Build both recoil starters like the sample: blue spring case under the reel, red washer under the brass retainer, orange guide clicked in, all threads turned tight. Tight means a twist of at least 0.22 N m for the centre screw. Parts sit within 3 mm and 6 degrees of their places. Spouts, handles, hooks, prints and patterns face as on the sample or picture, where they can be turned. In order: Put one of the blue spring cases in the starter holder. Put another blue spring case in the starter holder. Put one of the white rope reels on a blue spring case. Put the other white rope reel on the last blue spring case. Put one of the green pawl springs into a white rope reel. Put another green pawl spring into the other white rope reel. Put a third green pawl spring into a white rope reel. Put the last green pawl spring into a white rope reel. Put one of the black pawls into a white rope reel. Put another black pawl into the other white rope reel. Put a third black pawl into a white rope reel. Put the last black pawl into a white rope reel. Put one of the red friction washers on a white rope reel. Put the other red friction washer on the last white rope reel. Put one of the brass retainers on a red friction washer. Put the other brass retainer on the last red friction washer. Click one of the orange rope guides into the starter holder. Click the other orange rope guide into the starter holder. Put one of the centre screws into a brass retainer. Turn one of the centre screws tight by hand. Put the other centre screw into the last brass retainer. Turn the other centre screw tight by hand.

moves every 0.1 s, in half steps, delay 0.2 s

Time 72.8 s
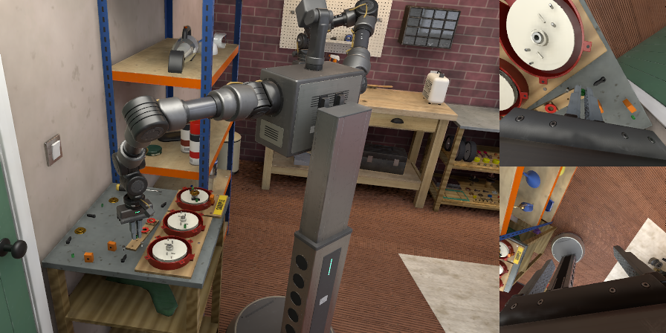C526 R570627735500600500577500564110e630538726 L421717543499600500417500444009e438598510

L584504538501514499500
L562510525501510499500
L541514518500506500500
L521512510500504500500
L510508504
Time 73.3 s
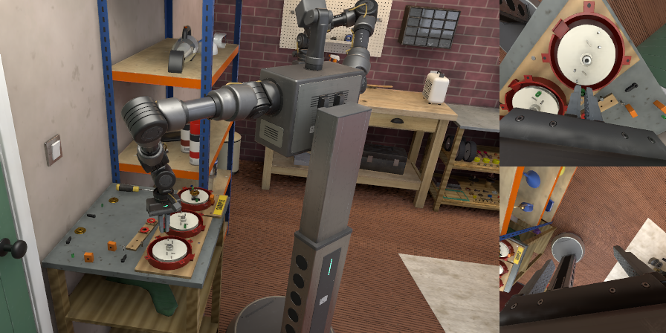C526 R570627735500600500577500564110e630538726 L441717551500600500411500454009e437598511

hold
hold
hold
hold
hold
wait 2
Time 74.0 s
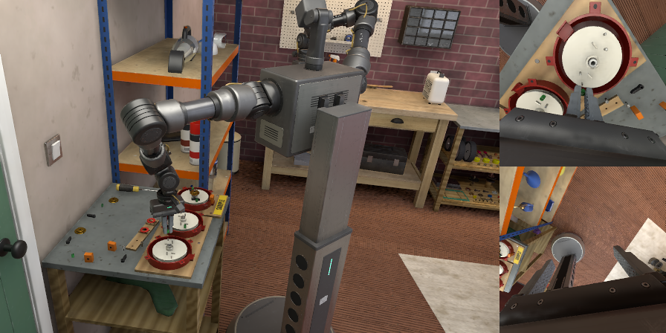C526 R570627735500600500577500564110e630538726 L443718552500600500410500456009e436600512

L500502500
L503506500
L503516500
L503522500
L500524500
L500522500
L500518500
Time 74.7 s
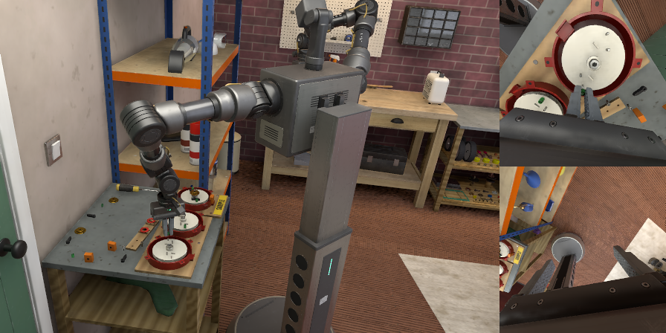C526 R570627735500600500577500564110e630538726 L443721552500600500410500456009e435602513

L500514500
L500508500
hold
hold
hold
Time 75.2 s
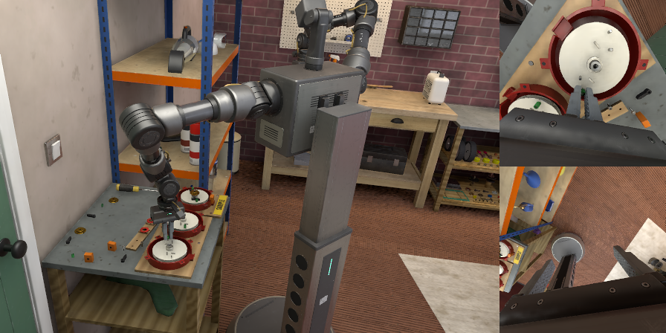C526 R570627735500600500577500564110e630538726 L443725552500600500410500456009e434604515

L500502500
L500506500
L500508500
L500506500
L500504500
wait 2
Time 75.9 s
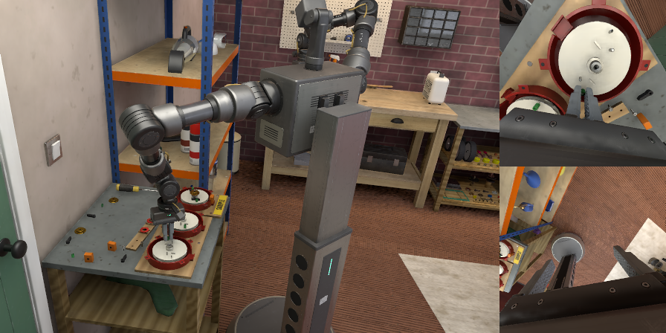C526 R570627735500600500577500564110e630538726 L443726552500600500410500456009e434605516

hold
L500500500500500500509
hold
hold
hold
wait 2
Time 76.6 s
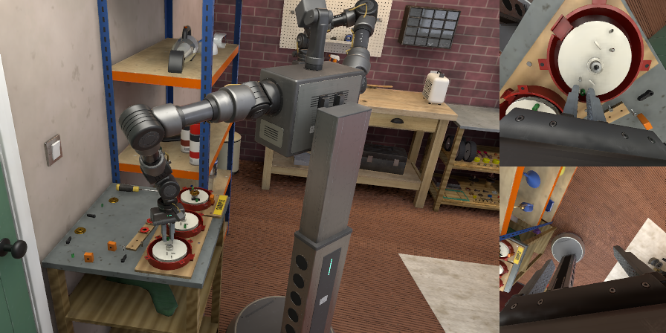C526 R570627735500600500577500564110e630538726 L443726552500600500410500456018e434606516

L500496500
L500490500
L493478499
L484466496500502500500
L462466490500504500507
L434478485500506500500
L407490478500508500500
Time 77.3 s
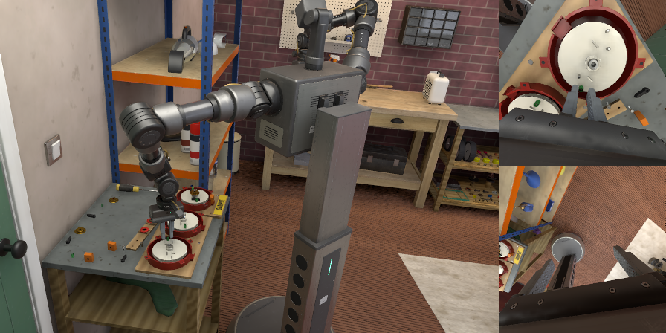C526 R570627735500600500577500564110e630538726 L442723552500600500410500456018e435603514

L388498473500510500500
L380500471500512500500
L377500471500512500500
L377498471500512500500
L378498472499512501500
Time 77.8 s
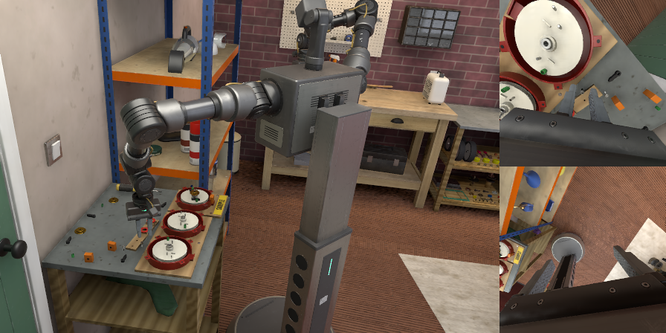C526 R570627735500600500577500564110e630538726 L421720547500600500407500462025e435600513

L380500473499512501500
L378504472499512501500
L378508472500512500500e465546561
L383516471500510500500
L391522476499510501500
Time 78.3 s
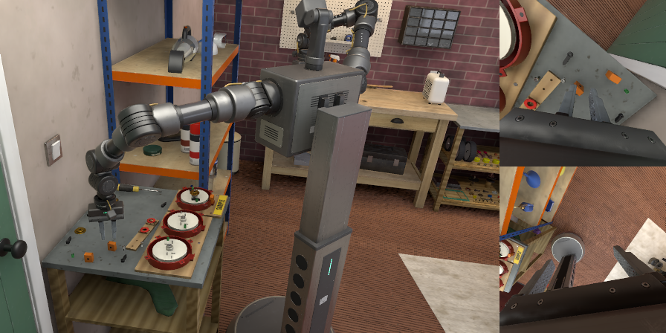C526 R570627735500600500577500564110e630538726 L392720540500600500404500472025e431607520

L409530478499508501500
L432530483499506501500e476578609
L453524487499504501500
L470512493497504503500
hold
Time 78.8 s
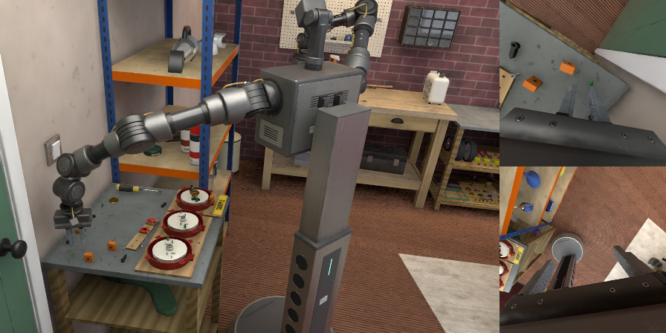C526 R570627735500600500577500564110e630538726 L368725535501600501402501479025e422623543

hold
hold
hold
hold
hold
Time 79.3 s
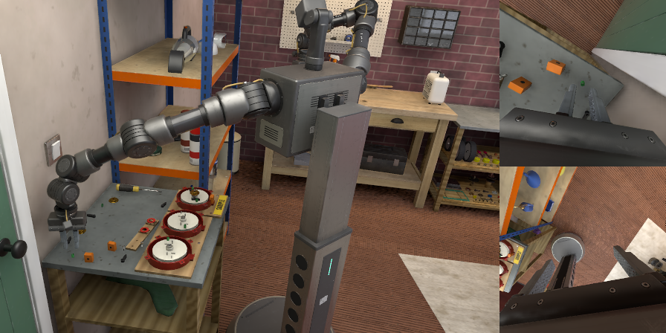C526 R570627735500600500577500564110e630538726 L365727534500600500402500480025e422629550

L500500500
hold
hold
L500504500
L500508500
L500518500
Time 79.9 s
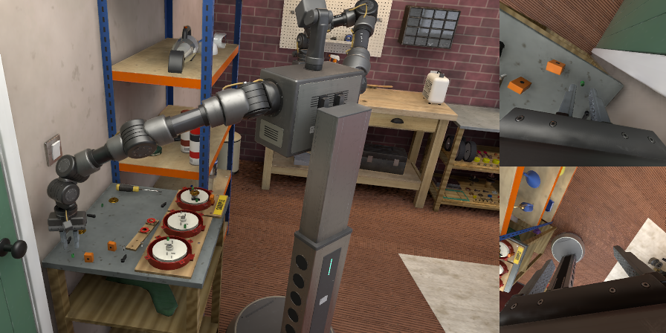C526 R570627735500600500577500564110e630538726 L364727534500600500402500480025e422629550

L499524501
L500530503
L501530501
L501526499
L500520500
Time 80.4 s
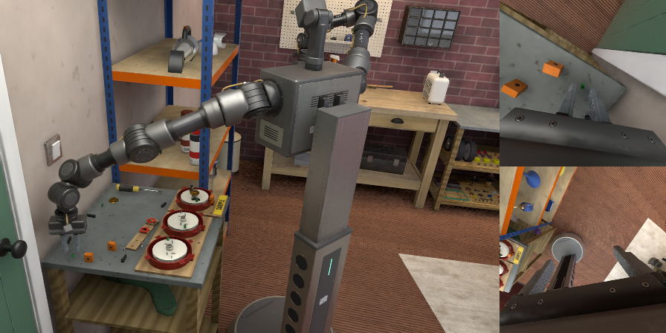C526 R570627735500600500577500564110e630538726 L364731534500600500402500480025e423635554

L500514500
L500512500
L499506499501500499500e504502490
Le500494492
L500500500
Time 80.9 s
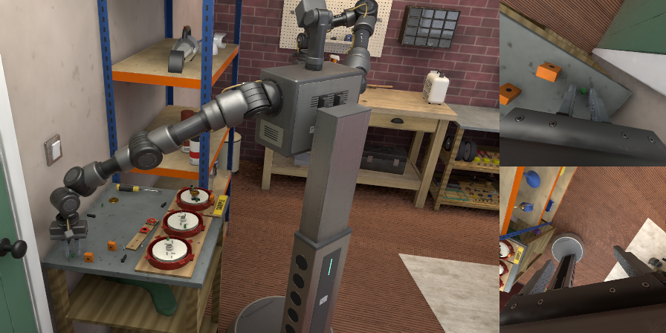C526 R570627735500600500577500564110e630538726 L365736534500600500402500480025e426641555

hold
hold
L500500500500500500484
hold
hold
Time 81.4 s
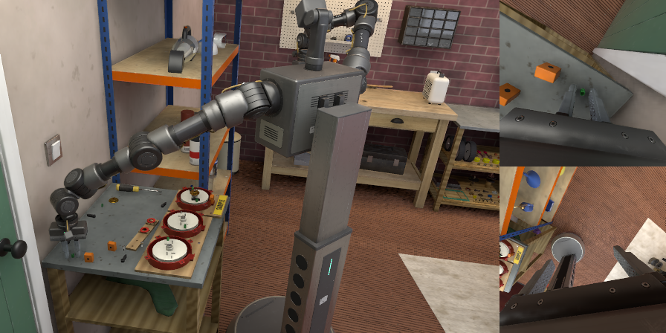C526 R570627735500600500577500564110e630538726 L364736534501600500402501480025e426641554

hold
hold
hold
L500498500500500503497
hold
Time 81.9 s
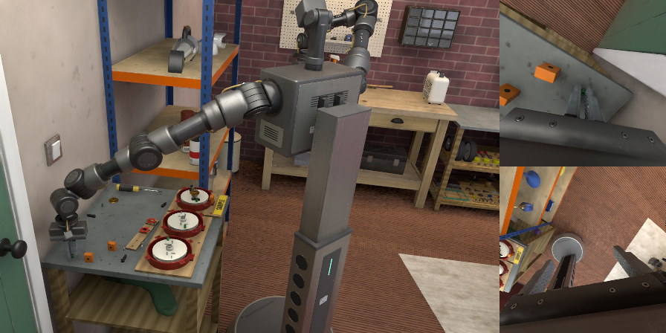C526 R570627735500600500577500564110e630538726 L364736534501600500402501480009e426641554

L501498501500500500500
hold
hold
L501496499
L503488497
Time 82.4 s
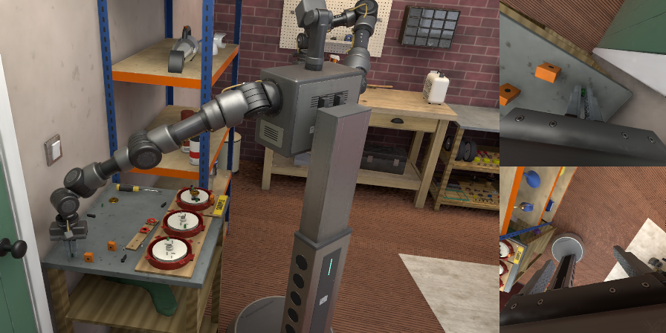C526 R570627735500600500577500564110e630538726 L364736534500600500402500480009e425640554

L518470496500498500500
L535452496500496500500
L559438497500494500500
L576432497500494500500e527394368
L592432496500494500500
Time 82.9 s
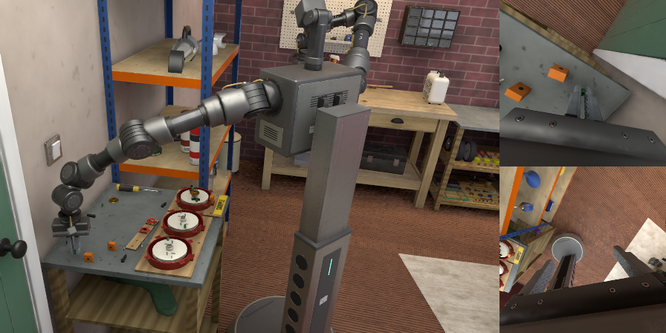C526 R570627735500600500577500564110e630538726 L369730533500600500402500479009e423628546

L605434494500492500500
L620450493501490499500
L629470493501488499500
L629488493501488499500
L630498491501488499500
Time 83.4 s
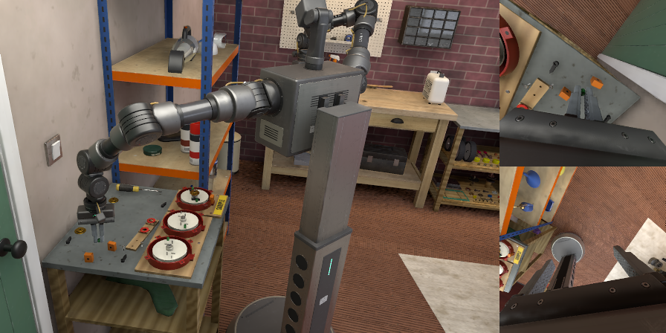C526 R570627735500600500577500564110e629538726 L392716532499600500404499473009e432604517

L629500490501488499500
L627500491501488499500e537466466
L627500491500488497500e532472470
L623500493501488499500e530476473
L616500491501490499500
